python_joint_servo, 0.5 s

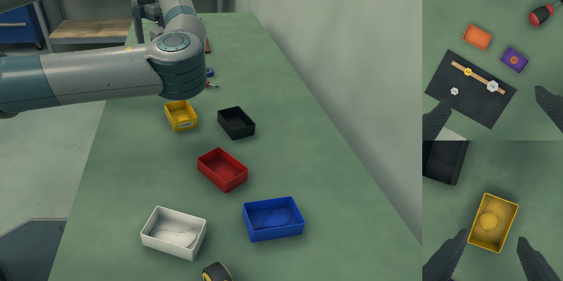R joints 96 46 -83 103 96 -99 159, 603 -264 147, 1 0 -100, -98 20 -1, 75. L joints 97 7 -87 68 -85 96 -119, 691 -15 151, 0 0 -100, 0 -100 0, 128. Torso joints 620. Camera 67 -934 587, 56 55 -62, 70 -71 1
right.servo_j([1.670, 0.801, -1.457, 1.791, 1.669, -1.732, 2.769])
right.gripper.move(0.075)
left.servo_j([1.701, 0.128, -1.519, 1.183, -1.479, 1.682, -2.078])
left.gripper.move(0.128)
torso.move(0.620)

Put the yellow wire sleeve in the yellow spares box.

finish()
